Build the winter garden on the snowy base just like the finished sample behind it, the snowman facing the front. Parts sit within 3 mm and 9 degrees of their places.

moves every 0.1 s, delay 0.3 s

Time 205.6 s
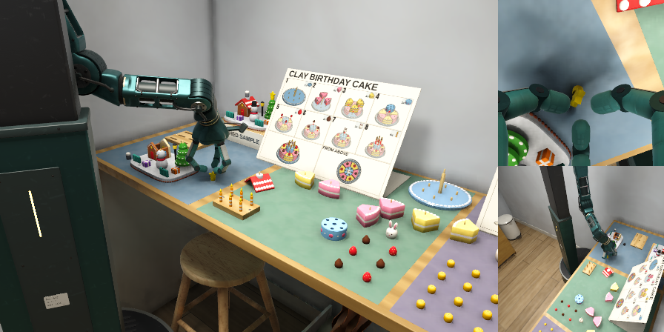C524 R471619508500600500474500403024t500479636i517510637m483510636e403546483

R500505500
R500504500
R500504500
R500503500
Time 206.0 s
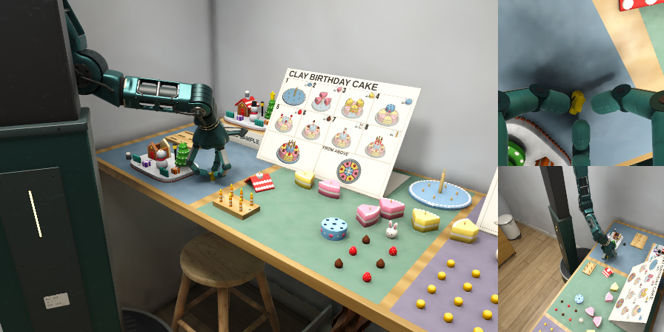C524 R471622508500600500474500403024t500479636i517510637m483510636e404545483

R500503500
R500502500
hold
hold
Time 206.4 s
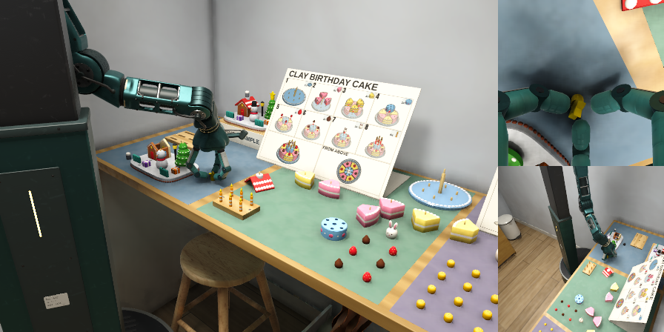C524 R471624508500600500474500403024t500479636i517510637m483510636e404545483

Rt500504500i496498500m504498500
Rt500505500
Ri495497500m504498500
Rt500504500i495497500m504497500
Rt500504500m504498500
Rt500499500i499500499m501500500
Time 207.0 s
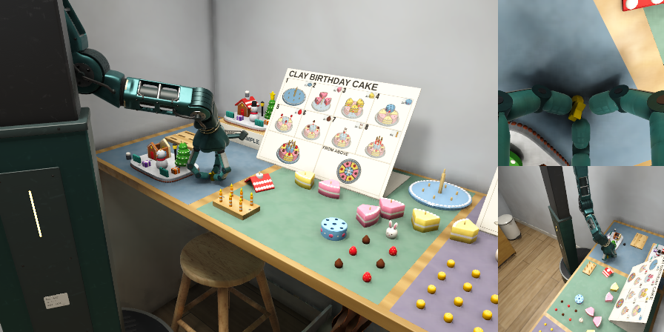C524 R471624508500600500474500403017t500483636i514508637m485508636e405545483

Rt500501498i497498497m502499497
Rm503498497
Rt500503498i497498498
hold
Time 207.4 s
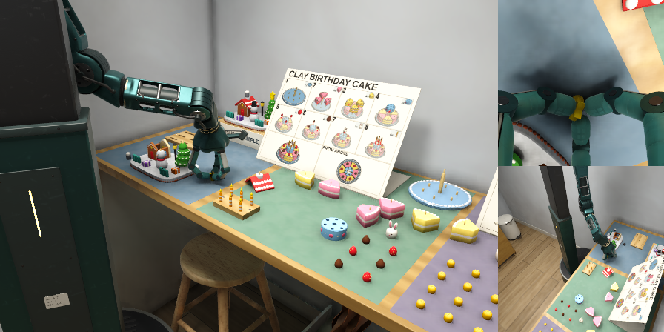C524 R471624508500600500474500403012t500485637i511507637m488507637e405545483

Ri498499499
hold
hold
R500486500500501500500
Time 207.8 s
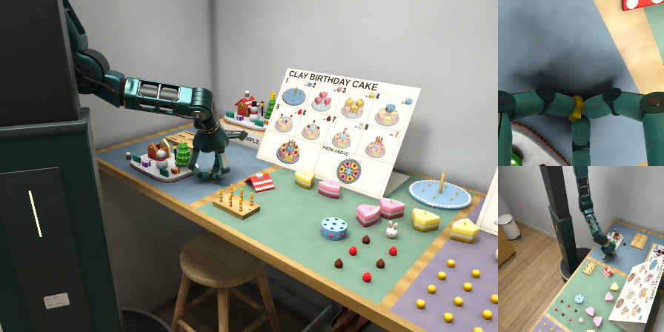C524 R471624508500600500474500403010t500485636i510506635m489507635e404545483

R499470501500504500500
R495454504500511500500
R488445508500517500500
R474449519500522500500
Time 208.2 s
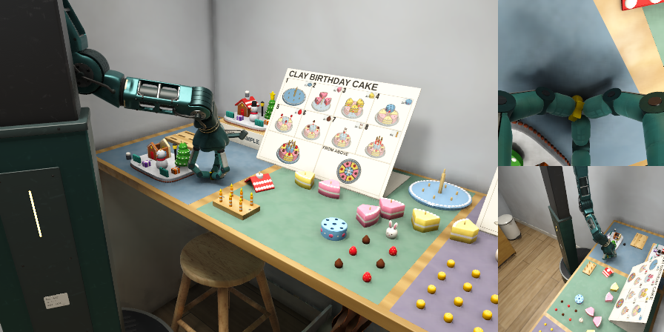C524 R471622508500600500473500404010t500485636i510506636m489507635e404545483

R462462529500524500500m501498500
R458479533500521500500i499498500m501498500
R461494530500516501500i499498499m501498499
R472503522500509501500i499498499m502497498
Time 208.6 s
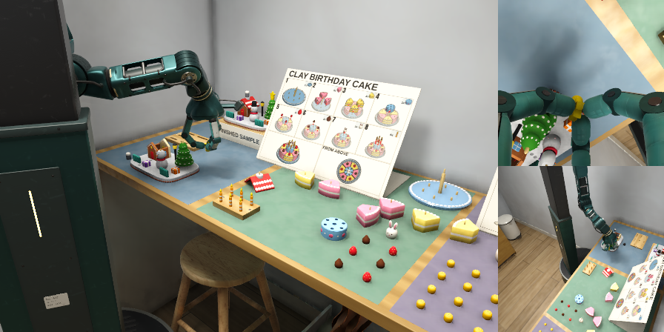C524 R466601512500600500452500412010t500485636i510506636m489507635e393548483

R484507513500504500500t500503498i499498499m502497498
R493506506i499498500m501497499
Ri500498500m501497499
Rt500503499i500498499m501497499
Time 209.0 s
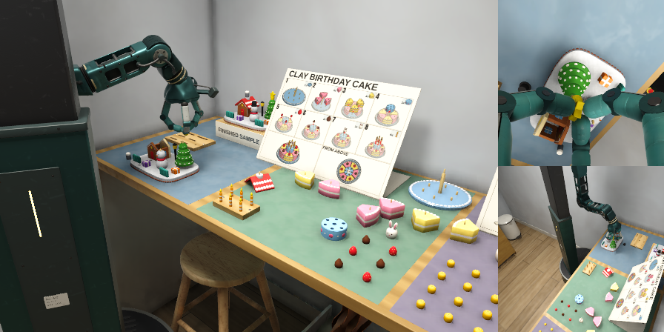C524 R450596524500600500433500426010t500485636i510506636m489507636e380550482

Ri500498499m501497499
Ri500498499m501497499
R500502501498501500500i499498499m501497499
R499504501496501500500i499498499m501497498
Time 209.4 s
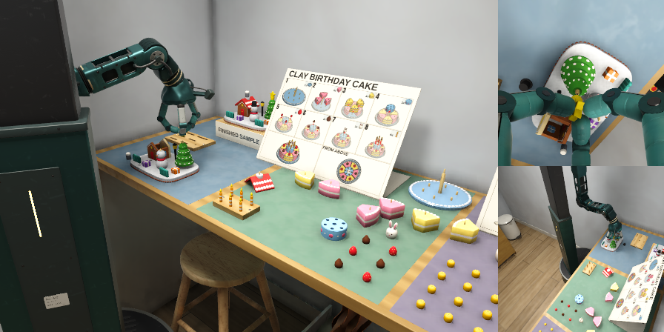C524 R448597526500600500432500427010t500485636i510506636m489507636e379550481

R499505501495501500500i499498499m501497498
R500505500495502500500i500498499m501497498
R500505500i500498499m501497499
R500506501i500498499m501497499
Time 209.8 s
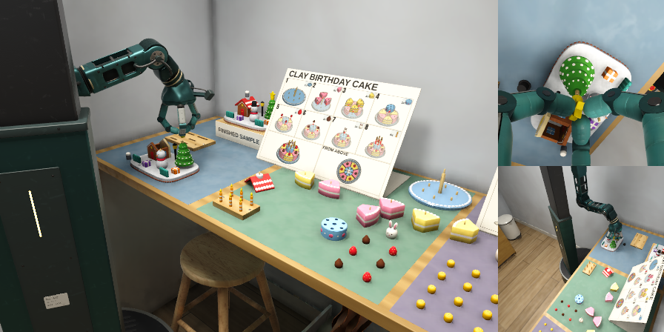C524 R448598526500600497431498427010t500485636i510506636m489507636e379550482

R500507500499500500500i500498499m501497499
R500507500i500498499m501497499
R500504500i500498499m501497499
Ri500498499m501497498
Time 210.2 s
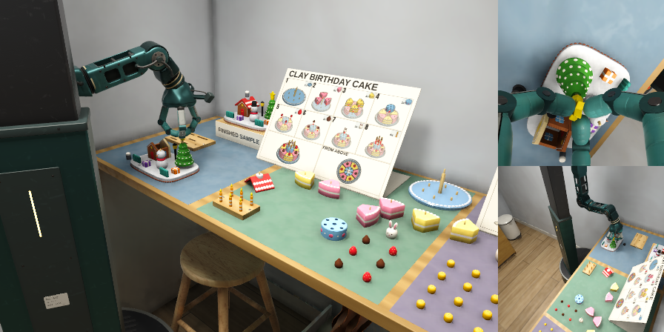C524 R448601526500600493430495429010t500485636i510506636m489507636e380550482

Ri500498499m501497498
Ri500498500m501497499
Rt500502499i500498500m501498500
Rt500501500i500499500m500499500
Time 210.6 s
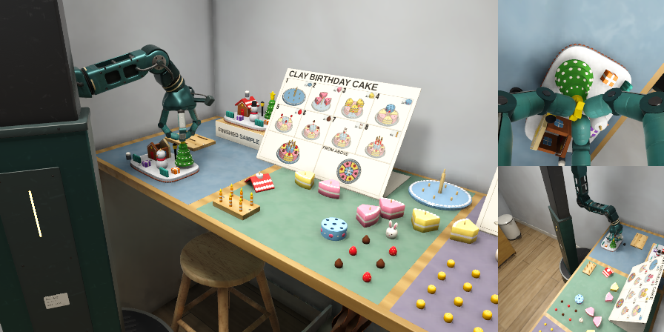C524 R448602526500600492430494429010t500485636i510506636m489507636e380550482

Rt500499500i501500500m500500499
Rt500498500i501501500m499501500
Rt500498500i502501500m498501500
Rt500497500i503502500m497502500
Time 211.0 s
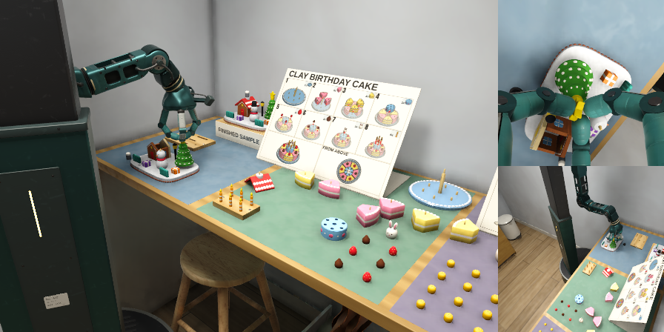C524 R448602526500600492430494429010t500485636i510506636m488507636e380550482

Rt500496500i503502500m497502500
Rt500498500i504502500
Ri503502500m498501500
hold
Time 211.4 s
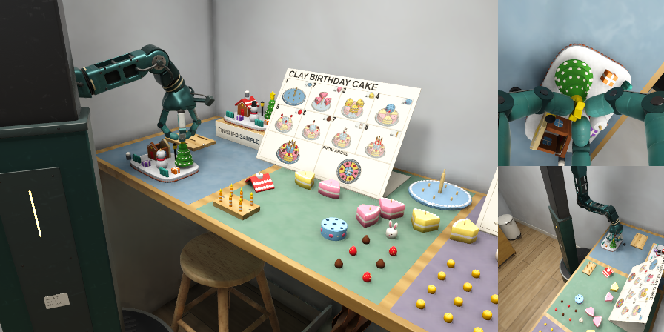C524 R448603526500600492430494429014t500482636i512507636m487508636e380550482

Ri502501500
hold
hold
R500489501t500497500i503502500m497502500
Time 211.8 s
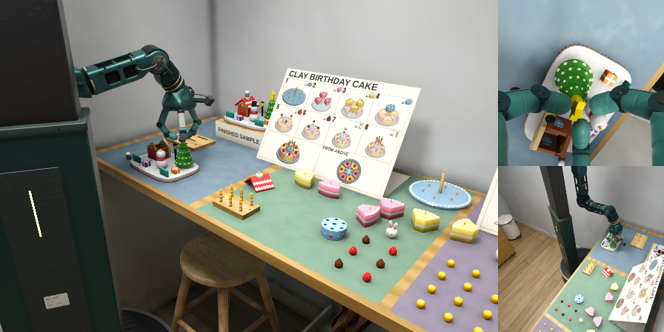C524 R448603526500600492430494429021t500480636i516509636m484509636e380550482

R500478504501499500500
R499478521502497501500
R498487540504496503500
R497502553506494504500
R498516555507492504500
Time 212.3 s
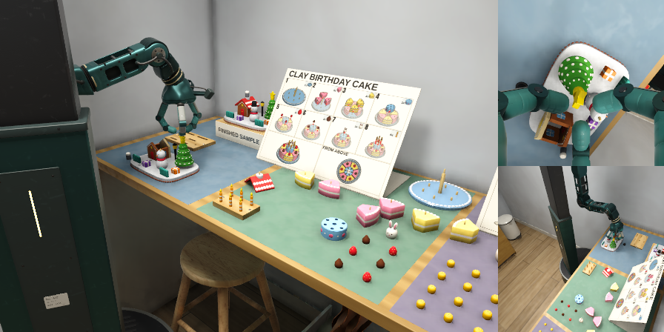C524 R448597527500600493431495428027t500478636i519511636m481511636e381550483

R498530540507492504500
R499538522506494503500
R499533507
R500523501502499500500
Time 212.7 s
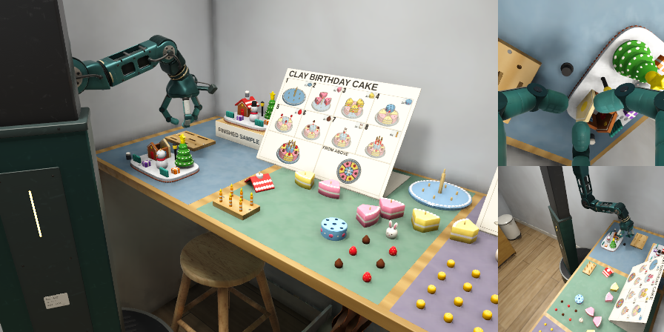C524 R447599549495600501438498421028t500477636i520511636m481511636e388548491

R500512499
hold
hold
hold
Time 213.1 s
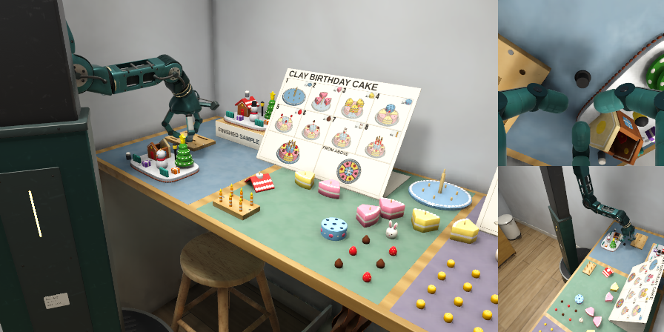C524 R446612553493600504442499419028t500477636i520511636m481511636e391548493

R500510500
R501520501501500500500
R501526501
R501526500
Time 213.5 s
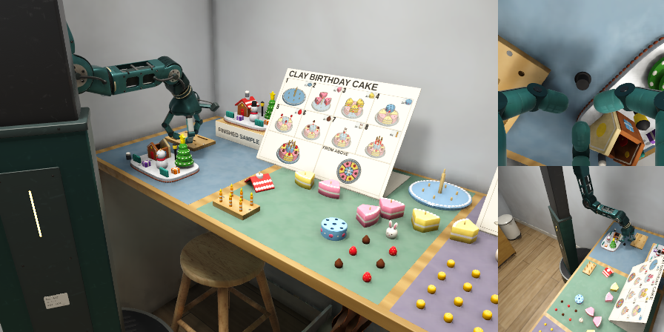C524 R446612553493600505442500419028t500477636i520511636m481511636e391548493

R500521500
R500514500
R500507500
hold
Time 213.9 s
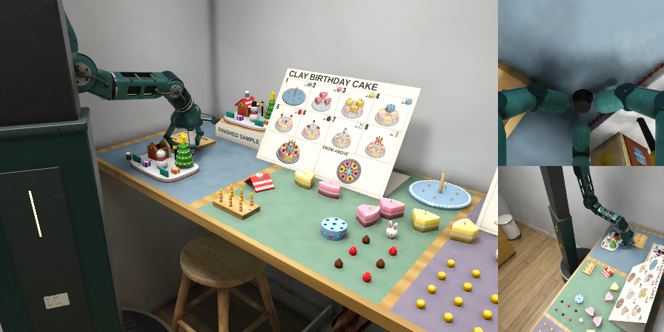C524 R447624553492600505442500419028t500477636i520511636m481511636e393547494

hold
Rt500503500i498499500m502499500
Rt500506500i496498500m504498500
hold
Rt500504500i496498500m504498500
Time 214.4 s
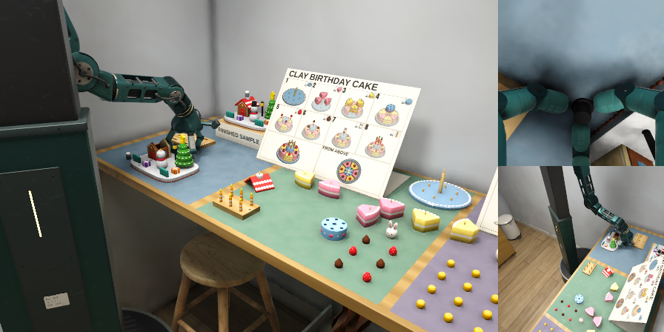C524 R447626553493600505442500419028t500477636i520511636m481511636e393547495

Rt500503500i496498500m504498500
Rt500503500i496498500m504498500
Rt500499500i499499499m501499499
Rt500500499i497498498m502499498
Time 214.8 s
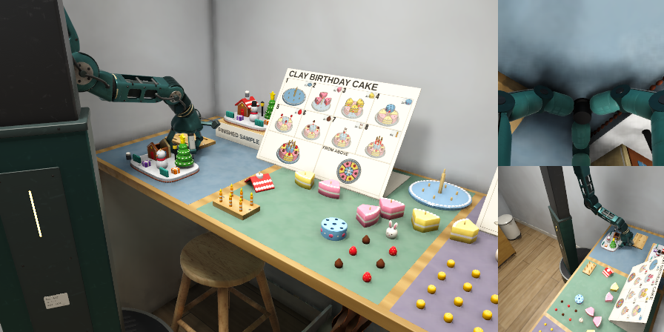C524 R447626553493600505442500419019t500483636i516509636m484509636e393547495

hold
Rt500502499m502499499
hold
hold
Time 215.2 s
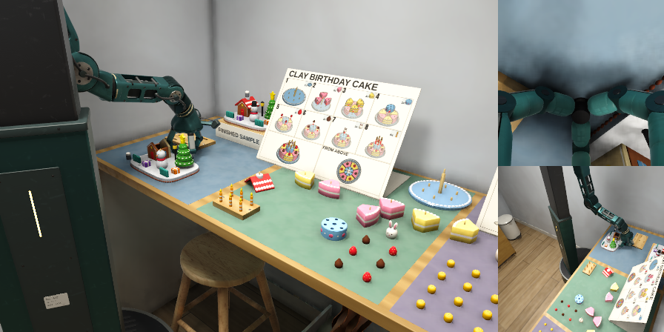C524 R447626553493600505442500419015t500484636i514508636m486508636e393547495

R499488500
R499474499
R498460496499498499500i499499499
R496451491498497498500
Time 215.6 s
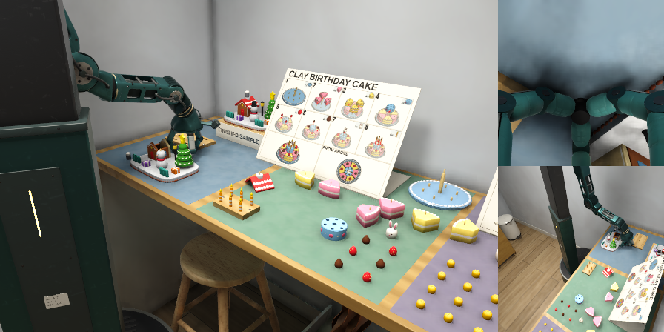C524 R447626553493600505442500419014t500484636i513508636m487508636e393547495

R492447482498496498500i498499499m502498499
R488448473498495498500t500502499
R482456462498494498500m502498499
R479467454498495498500i498498499m502498499
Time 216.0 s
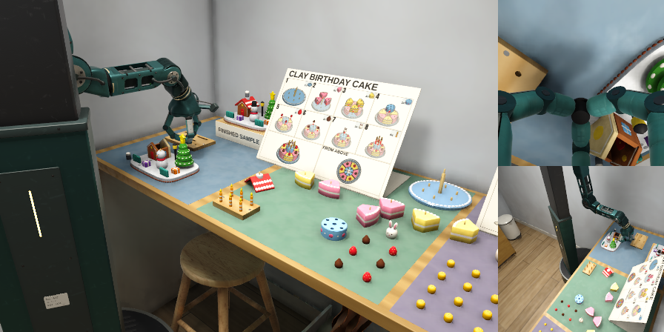C524 R446610551495600505444501417014t500484636i513508636m487508636e389548491

R479480455498496498500m502498499
R482490461498497499500i498498499m502498499
R486496471498498500500i498498499m502498499
R492499481
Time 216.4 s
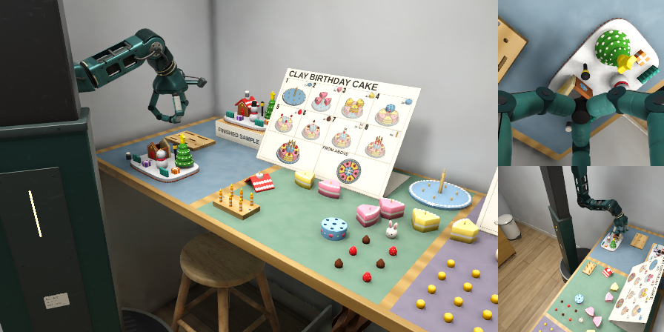C524 R439591536499600503450502413014t500485636i513508636m487508636e379550482

R496500491499499500500t500501499i499499499m502498499
Ri499499499m501498499
Ri499499499m501498499
Ri499499499m501498499
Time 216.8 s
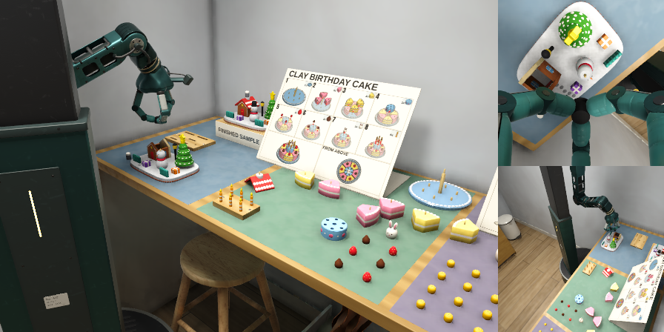C524 R433588523500600501453501412014t500485636i513508636m487508636e369550476

R500501500i499499499m501498499
R500505500e501505501
R500513500e501514501
R500521500e501521500
R500525500e500523500
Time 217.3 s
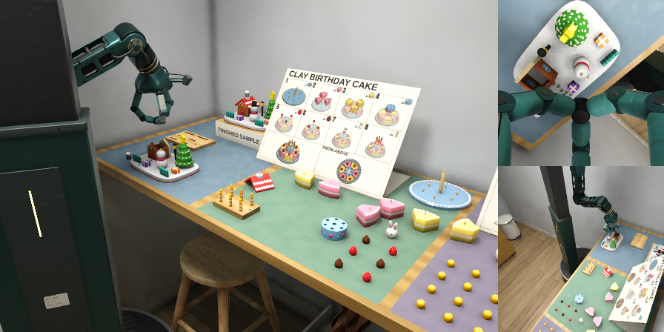C524 R433588522500600501453501412014t500484636i513508636m487508636e369550476

R500525500e500522500
R500521500e501521500
R500515500e502519501
hold
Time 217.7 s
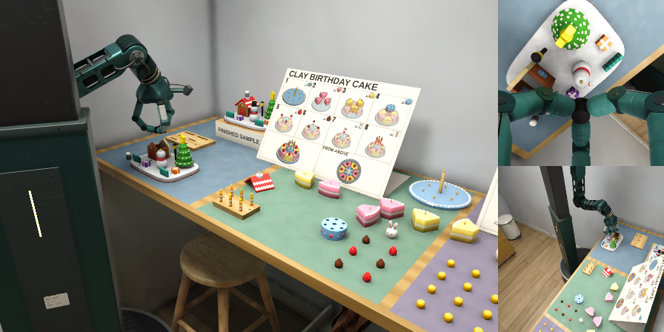C524 R433597522500600500453500412014t500485636i513508636m487508636e369557476

hold
hold
hold
R500501500500500501500
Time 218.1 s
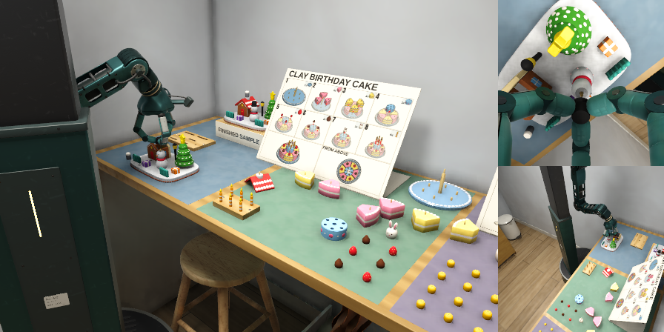C524 R433603522500600500453500412014t500485636i513508636m487508636e369565476

R500499499502500504500
R501497499503500507500i499498500m501498499
R501501500502500506500i500498500m501498499
R500506500501500503500i499498500m501498499
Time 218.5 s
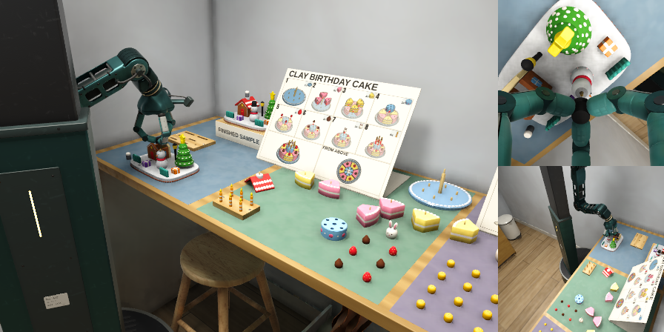C524 R433603522500600500453500412014t500485636i513508636m487508636e369564476

R499505500i499498499m501498499
Ri499498499m501498499
R500500500i499498499m501498499
Ri499498499m501498499
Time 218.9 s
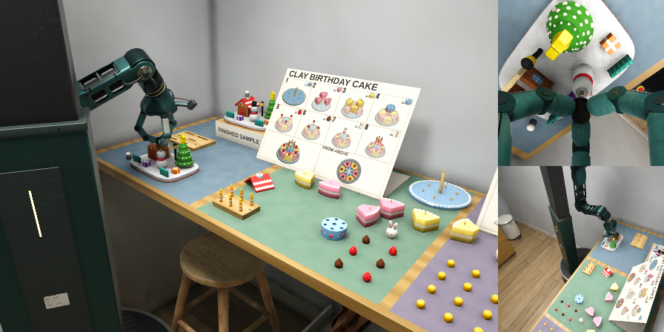C524 R433604522492600504453499412014t500485636i513508636m487508636e372565478

Ri499498499m501498499
R500502500499500498500i499498499m501498499
R500504500497500496500i499498499m501498499
R500504500496500495500i499498499m501498499
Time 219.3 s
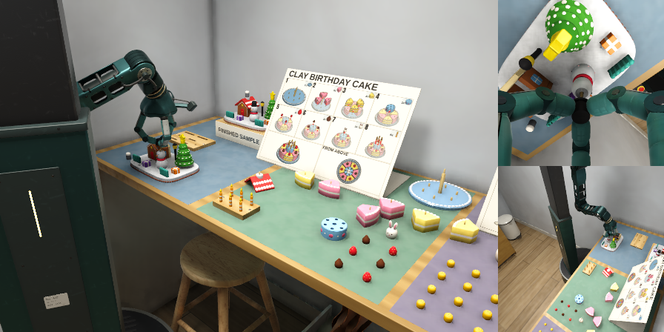C524 R433604522492600504453500412014t500485636i513508636m487508636e371565478

R501503500497500495500i499498499m501498499
R500503500497500496500i499498499m501498499
R500504500498500497500t500501500i499498499m501498499
R500505500499500498500i499498499m501498499
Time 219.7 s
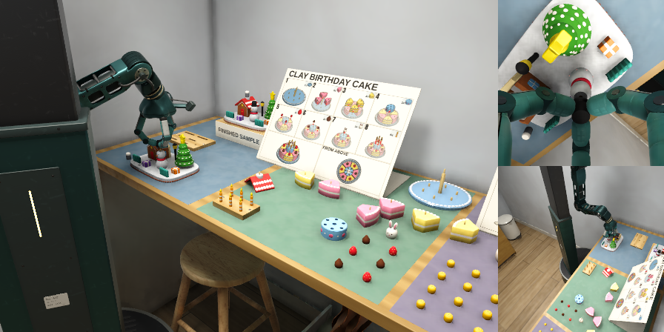C524 R433605522498600499453498412014t500485636i513508636m487508636e370564477

R500506500499500499500i499498499m501498499
R500506500i499498499m501498499
R500506500i499498499m501498499
R500504500i499498499m501498499
